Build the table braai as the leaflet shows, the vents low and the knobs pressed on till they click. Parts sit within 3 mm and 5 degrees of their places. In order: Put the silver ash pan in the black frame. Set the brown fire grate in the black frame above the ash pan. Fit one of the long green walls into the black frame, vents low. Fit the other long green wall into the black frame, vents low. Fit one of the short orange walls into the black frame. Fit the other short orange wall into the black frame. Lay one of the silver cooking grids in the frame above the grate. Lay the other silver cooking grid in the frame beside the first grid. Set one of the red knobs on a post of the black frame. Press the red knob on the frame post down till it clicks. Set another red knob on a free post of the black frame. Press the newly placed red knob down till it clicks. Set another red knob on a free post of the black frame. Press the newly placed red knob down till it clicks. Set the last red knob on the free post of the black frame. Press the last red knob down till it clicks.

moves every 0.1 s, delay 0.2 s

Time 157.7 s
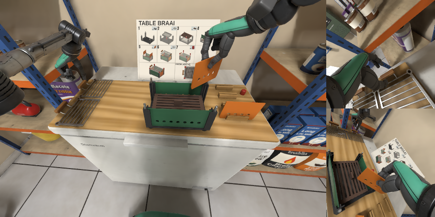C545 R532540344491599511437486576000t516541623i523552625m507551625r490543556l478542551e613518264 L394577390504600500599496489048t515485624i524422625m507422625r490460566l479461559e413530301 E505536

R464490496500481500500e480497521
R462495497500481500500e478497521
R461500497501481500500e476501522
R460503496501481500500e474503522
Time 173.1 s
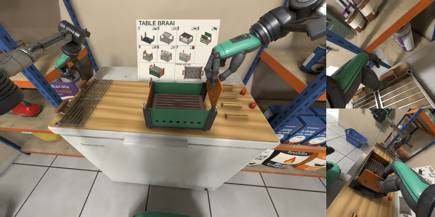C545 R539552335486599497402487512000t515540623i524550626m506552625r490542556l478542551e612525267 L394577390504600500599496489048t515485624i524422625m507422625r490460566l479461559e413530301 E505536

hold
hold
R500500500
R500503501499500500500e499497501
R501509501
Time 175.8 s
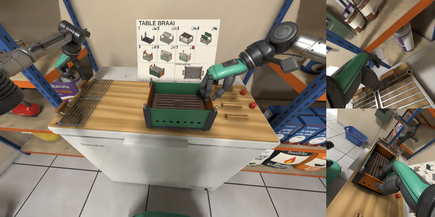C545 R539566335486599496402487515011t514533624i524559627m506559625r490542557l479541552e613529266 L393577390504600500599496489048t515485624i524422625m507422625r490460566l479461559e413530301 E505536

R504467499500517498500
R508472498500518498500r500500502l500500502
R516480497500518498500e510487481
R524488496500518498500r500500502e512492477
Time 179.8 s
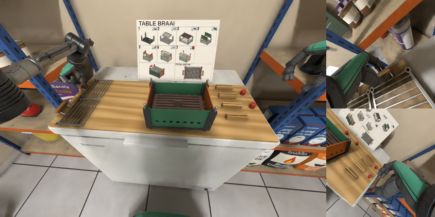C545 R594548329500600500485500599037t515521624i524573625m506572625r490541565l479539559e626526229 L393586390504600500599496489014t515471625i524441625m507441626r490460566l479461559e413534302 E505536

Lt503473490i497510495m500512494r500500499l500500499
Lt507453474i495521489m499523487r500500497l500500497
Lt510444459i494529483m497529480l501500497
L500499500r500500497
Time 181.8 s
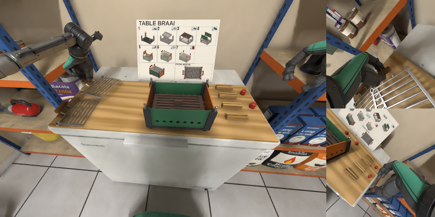C545 R594548328500600500485500599037t515521624i524573625m506572625r490541565l479539559e626526229 L408576385502600499591498460009t516467624i523443625m506444625r490458556l478458551e402530295 E505536

L532484489499520499500
L531484489500520499500
L531484489500519499500
L532484489499519499500
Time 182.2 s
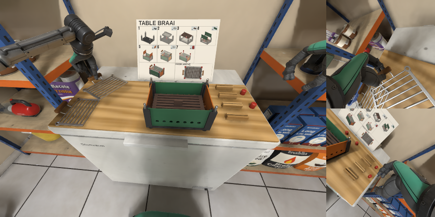C545 R594548328500600500485500599037t515521624i524573625m506572625r490541565l479539559e626526229 L422569380502600498576497435009t516467624i523443625m506444625r490457556l478458551e397528291 E505536

L532484489499519499500e498494498
L532484490500519499500e498493498
L531484490500519499500e499493498
L531484489499520500500
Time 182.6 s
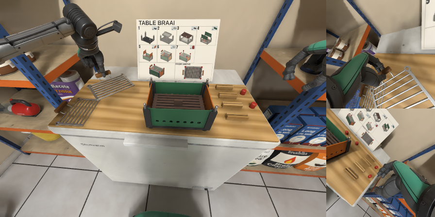C546 R594548328500600500485500599037t515521624i524573625m506572625r490541565l479539559e626526229 L435563375501600497555497416009t516467624i523443625m506444625r490457556l478458551e395526289 E505536

L532483489500520500500
L532485489500519499500
R500500500 L532484489499519499500
L532484489499519499500t508446460m497528481
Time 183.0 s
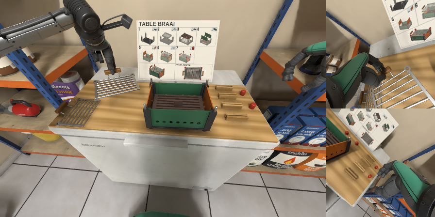C545 R594548329500600500485500599037t515521624i524573625m506572625r490541565l479539559e626526229 L449557371500600497528498404009t516467624i523443625m506444625r490457556l478458551e395524290 E505536

L532484489499519499500
L531484489500519500500
L531484489500520500500e507493505
L532485489500520499500e509492506
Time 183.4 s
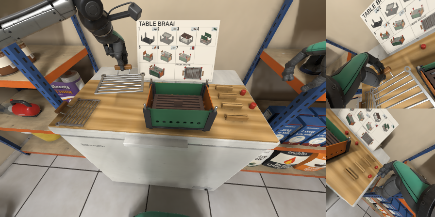C545 R594548329500600500485500599037t515521624i524573625m506572625r490541565l479539559e626526229 L462550366500600497500497400009t516467624i523443625m507444625r490457556l478458551e397523291 E505536

L532486489499519499500
L533488489499519499500
L533493488500519500500
L534496489500519500500
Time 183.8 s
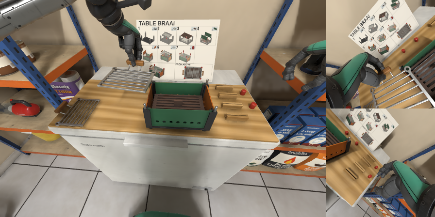C545 R594548329500600500485500599037t515521624i524573625m506572625r490541565l479539559e626526229 L476544361499600497471497404009t516467624i523443625m507444625r490457556l478458551e401520294 E505536

L534499488499519500500
L534500488499519499500
L535500488500520499500e516500509
L535501488500520500500e517500509
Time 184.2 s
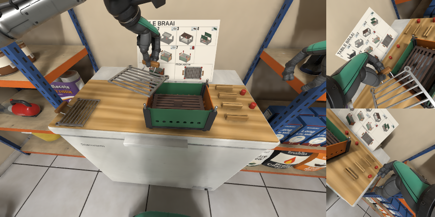C545 R594548329500600500485500599037t515521624i524573625m506572625r490541565l479539559e626526229 L491543356498600497445496416009t516467624i523443625m507444625r490457556l478458551e407520298 E505536

L534502488500519500500e520501510
L535502488499519499500e522502510
L534502488499519499500
L534503488500519500500
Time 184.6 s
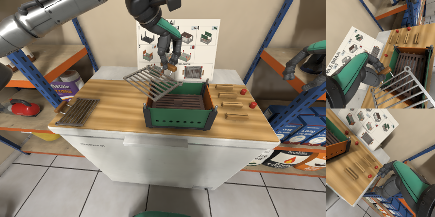C546 R594548328500600500485500599037t515521624i524573625m506572625r490541565l479539559e626526229 L506544351497600498424497436009t516467624i523443625m507444625r490457556l478458551e414521301 E505536

L534502488500519500500
L535501488500519500500
L535502488500519500500
L534503488500520500500
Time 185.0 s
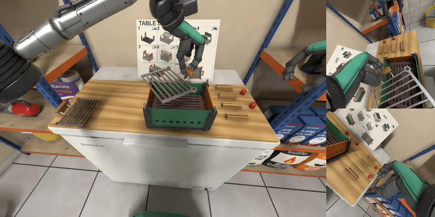C545 R594548329500600500485500599037t515521624i524573625m506572625r490541565l479539559e626526229 L521545346497600499408497460009t515467624i523443625m507444625r490457556l478458551e425522305 E505536

L534502488500520499500e532501504
L533502488500518499500
L532503488500517500500
L527504490500515500500
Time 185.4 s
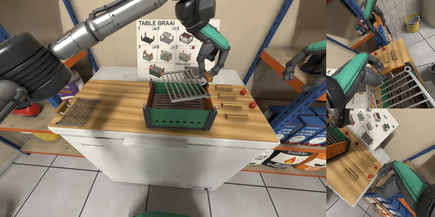C545 R594548329500600500485500599037t515521624i524573625m506572625r490541565l479539559e626526229 L536547341497600500401497488009t515467624i523443625m507444625r490457556l478458551e438524308 E505536

L519506493500511500500
L511507496500506500500t507446460i494529483
L504505498
L500502500
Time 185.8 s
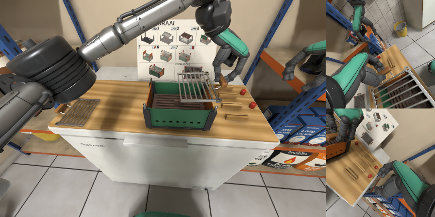C545 R594548329500600500485500599037t515521624i524573625m506572625r490541565l479539559e626526229 L546550337497600500400497508009t515467624i523443625m507444625r490457556l478458551e451525308 E505536

L499500500
hold
hold
L500499500500501501500t509446461i493528484m497529480
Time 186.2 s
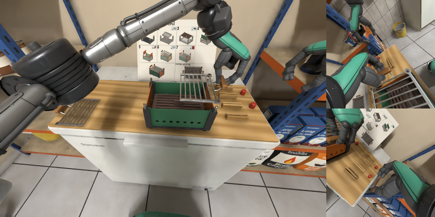C545 R594548329500600500485500599037t515521624i524573625m506572625r490541565l479539559e626526229 L546551337497600500400497508009t514467624i524444625m507443625r490457556l478458551e452526307 E505536

hold
hold
hold
L500500499501499500500
